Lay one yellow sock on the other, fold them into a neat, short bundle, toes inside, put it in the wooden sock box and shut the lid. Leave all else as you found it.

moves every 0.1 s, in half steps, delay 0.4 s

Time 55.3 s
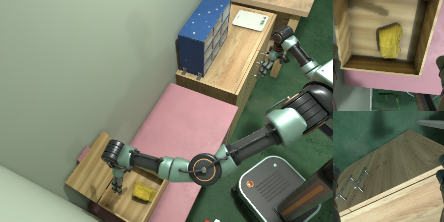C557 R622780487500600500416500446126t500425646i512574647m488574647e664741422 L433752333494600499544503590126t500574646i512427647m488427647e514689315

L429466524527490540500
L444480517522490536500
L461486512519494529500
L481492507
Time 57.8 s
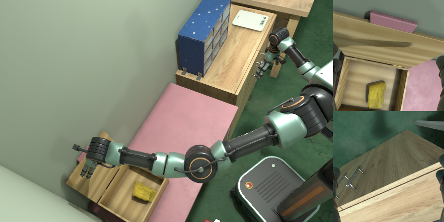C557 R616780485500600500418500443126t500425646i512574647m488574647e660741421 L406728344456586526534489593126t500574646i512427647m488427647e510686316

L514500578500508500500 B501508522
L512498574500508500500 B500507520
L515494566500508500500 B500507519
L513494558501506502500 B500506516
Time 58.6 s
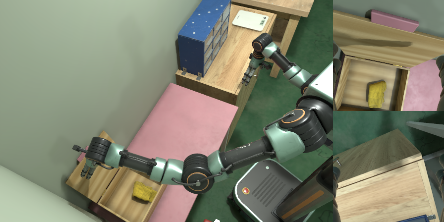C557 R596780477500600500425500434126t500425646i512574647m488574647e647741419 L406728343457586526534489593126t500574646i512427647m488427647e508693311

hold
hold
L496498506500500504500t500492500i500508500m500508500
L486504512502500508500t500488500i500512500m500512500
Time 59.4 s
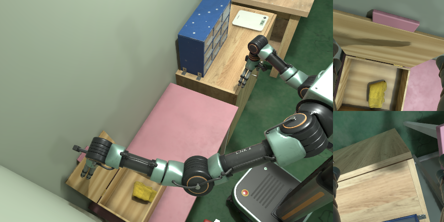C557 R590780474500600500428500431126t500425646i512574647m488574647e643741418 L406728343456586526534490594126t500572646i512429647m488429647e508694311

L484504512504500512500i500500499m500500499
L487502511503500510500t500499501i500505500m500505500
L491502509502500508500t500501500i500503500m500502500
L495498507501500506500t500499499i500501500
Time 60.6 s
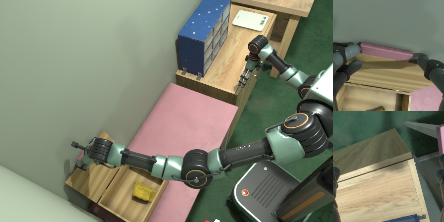C557 R590780474500600500428500431126t500425646i512574647m488574647e643741418 L396731349442576530537492592070t500544646i512457647m488458647e507696316

L504498504t500508499i500501500
L505502502501500502500t500506499
hold
L501498502t500501500
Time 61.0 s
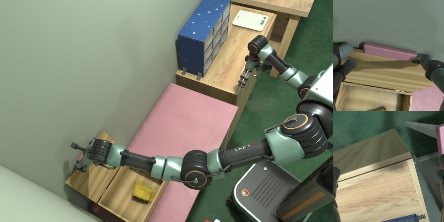C557 R590780474500600500428500431126t500425646i512574647m488574647e643741418 L396731349442576530537492592089t500553646i512446647m488448647e507696316

L501496502t500499500
Lt500498500
Lt500497501
Lt500496501
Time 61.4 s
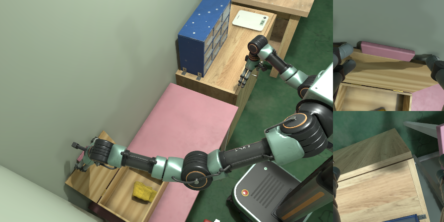C557 R590780474500600500428500431126t500425646i512574647m488574647e643741419 L396732349442575531538492592096t500560645i512446647m488447647e508697315

Lt500496501i500508500m500492500
Lt500498500i500517500m500497501
Lt500482501i500517500m500497501
L500498500500498500500t500479502i500515500m500497501
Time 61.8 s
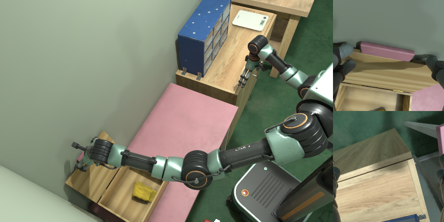C557 R590780474500600500428500431126t500425646i512574647m488574647e643741418 L396732349442575531538492592095t500559645i512446647m488447647e508696315

Lt500481501i500516499
Lt500489500i500516498m500496501
Lt500492499i500516497m500496500
Lm500495500
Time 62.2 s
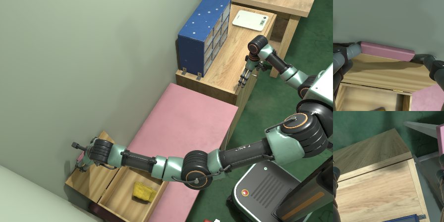C557 R590780474500600500428500431126t500425646i512574647m488574647e643741418 L396732349442575531538492592084t500552646i512458647m488443648e508696315

Lt500493500i500516498m500494500
hold
Lm500494499
Lm500494499
hold
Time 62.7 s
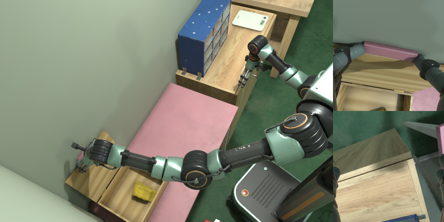C557 R590780474500600500428500431126t500425646i512574647m488574647e643741418 L396732349442576530538492592076t500543646i512462647m488437648e508696316

L504496503
L512494496502500504500
L524492490504500507500
L538490481505500511500
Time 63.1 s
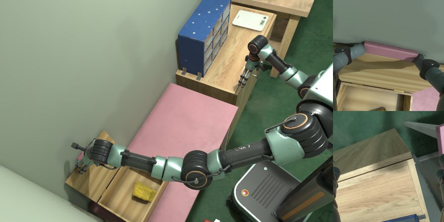C557 R590780474500600500428500431126t500425646i512574647m488574647e643741418 L396732349442576530537492592081t500543647i512462647m488428647e508696316

L547490477508500512500t500494499i500510498
L549490473507502510500
L548492476504502509500
L531494487
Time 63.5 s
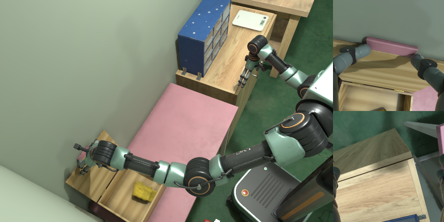C557 R590780475500600500428500431126t500425646i512574647m488574647e643741419 L398731348439573531537491592071t500537647i512473646m488426647e510699310

hold
Lt500500501
L503498501500500500500t500504501i500495501m500503501
L513508494496502496500t500518500i500472502m500521500
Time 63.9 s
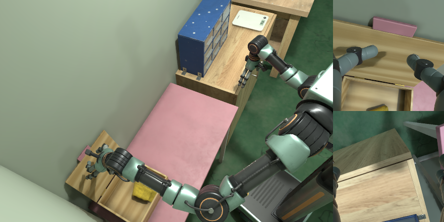C557 R590780474500600500428500431126t500425646i512574647m488574647e643741418 L407730343434567534538491592064t500533646i512478645m488427647e517697289

L528524484492504488500t500526499i500466502m500512500
L544544476485508478500t500530499i500466501m500501499
L556564470479512470500t500521500i500475500m500488499
L565576468473514464500t500512500i500484499m500490499
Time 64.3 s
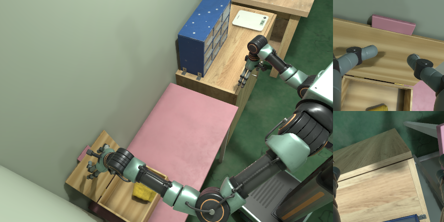C557 R590780475500600500428500431126t500425646i512574647m488574647e643741419 L408730343434567534538491592064t500534646i512478645m488427647e518696287

L570584465472516461500t500507499i500490499
L569584464471516459500t500505499
L571586463471514459500
L572588464471514459500t500501500
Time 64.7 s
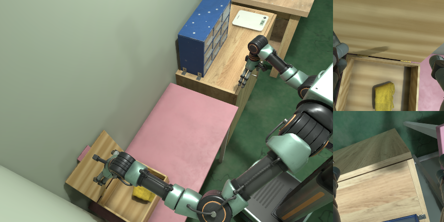C557 R590780474500600500428500431126t500425646i512574647m488574647e643741418 L417742337449581529543495590115t500567646i512437648m488432647e519696285

L570588465472514461500i500499500
L566594467476510465500
L556600472482506473500
L547594474488504479500
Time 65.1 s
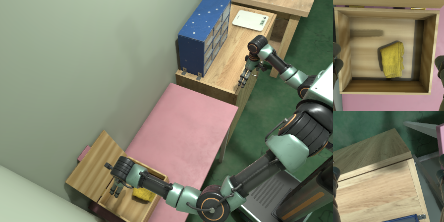C557 R590780474500600500428500431126t500425646i512574647m488574647e643741418 L432761329478597514552500585125t500572645i512430647m488430647e519702290

L543580479490502485500
L535552480493500490500
L532530484
L525512488497498499500
